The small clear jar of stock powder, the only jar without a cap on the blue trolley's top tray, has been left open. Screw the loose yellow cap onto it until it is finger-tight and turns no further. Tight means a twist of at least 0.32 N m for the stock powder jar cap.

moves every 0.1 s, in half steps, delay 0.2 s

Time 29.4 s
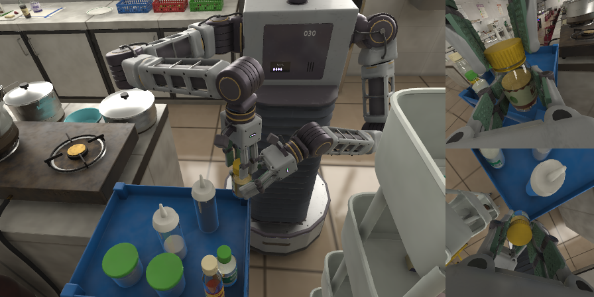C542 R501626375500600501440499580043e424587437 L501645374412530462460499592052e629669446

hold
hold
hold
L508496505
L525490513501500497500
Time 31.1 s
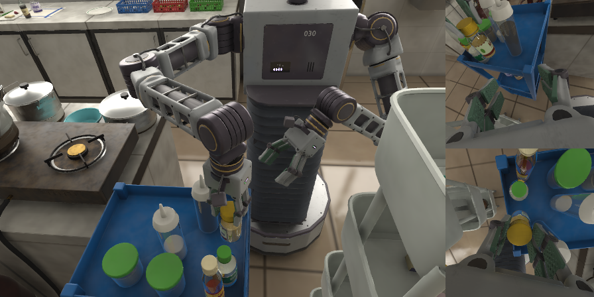C542 R493634344500600501412500547043e436589427 L524644384435570471460500592078e639659434

R498546497498492501500
R500530500499494498500
R500516500
R499506503500498500500
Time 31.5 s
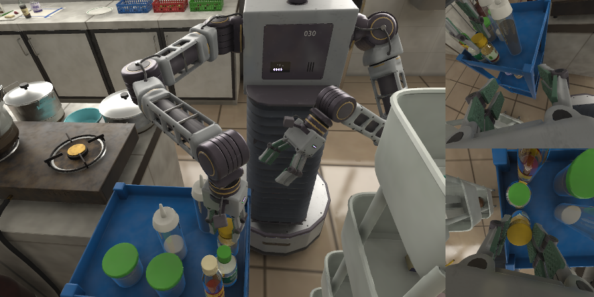C542 R491646343499600500408500540043e436594427 L524644384435571471460500592078e639658434

hold
hold
R501496502
hold
hold
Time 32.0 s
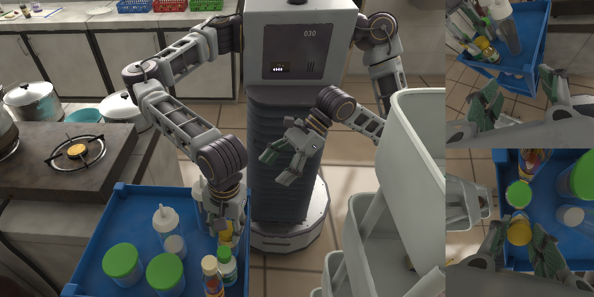C542 R491648343500600500408500539043e436595427 L524644384435571471460500592078e639658434

L502496503
L503494505
hold
hold
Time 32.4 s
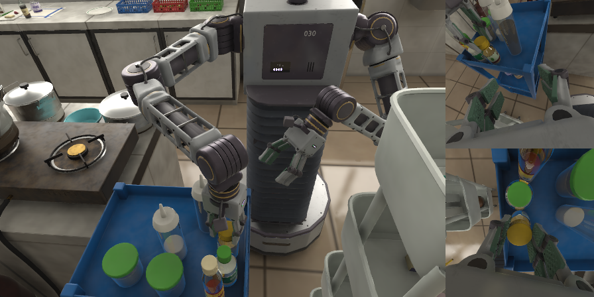C542 R491648342500600500408500539043e436595427 L524644384435571471460500592078e639658434

R501498502
R501500502
hold
R501500502500500500521
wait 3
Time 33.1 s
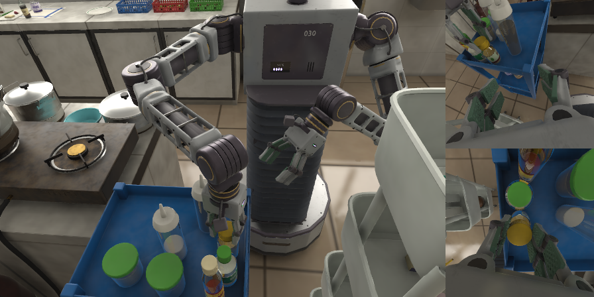C542 R491648342500600500408500539045e436595427 L524643384435571471460500592078e639658434

R502494503
R502478503
R501460502
R501440502
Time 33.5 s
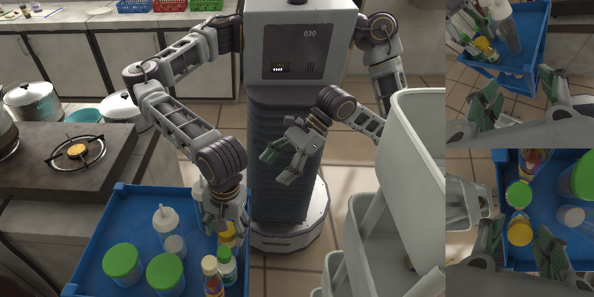C542 R491649342500600500408500539064e436595427 L524643384435571471460500592078e639658434

R502426503498500501500
R503408505493496500500
R502402506486490500503
R501408509475482502503 L501498502
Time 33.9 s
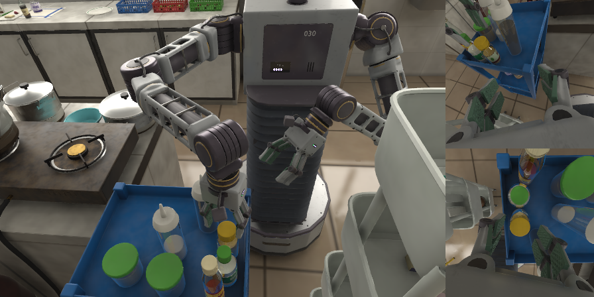C542 R491637342500600500408500539064e436591427 L524643384435571471460500592078e639658434

R501422509464476504500
R501436509461474506500e457482540
R502450511461474506500
R502458511464476507500
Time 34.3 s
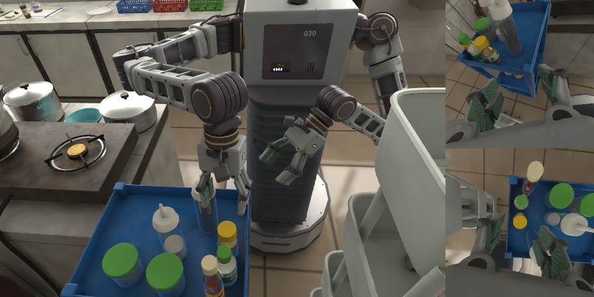C542 R491619344500598481404505527067e430585432 L524644384435571471460500592078e639658434

R501466509469478508500
R502470506474482507503
R503476508477486508500
R503480508481488508500
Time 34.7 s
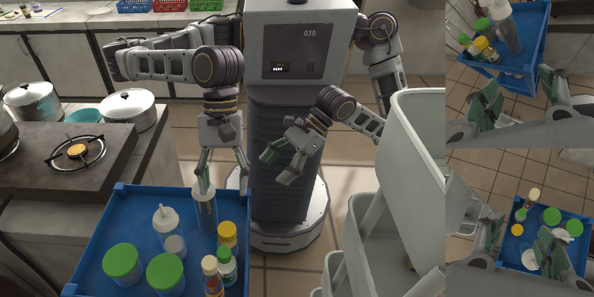C542 R491610345500590456400504508067e422583440 L524644384435571471460500592078e639658434

R502484506486492504500
R502488503492496503500
hold
hold
